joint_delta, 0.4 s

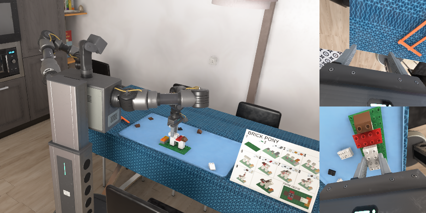R joints 112 71 -123 131 -77 -2 67, 356 -435 97, 0 0 -100, -99 17 0, 30. L joints -48 136 40 121 -60 16 149, 449 351 188, 0 0 -100, -17 -99 0, 85. Torso joints 672. Base. Camera -1214 -964 1025, 84 34 -41, 40 -91 7

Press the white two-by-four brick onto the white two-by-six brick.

R485499498491511491492490 L499503501498500502500500 B500500500
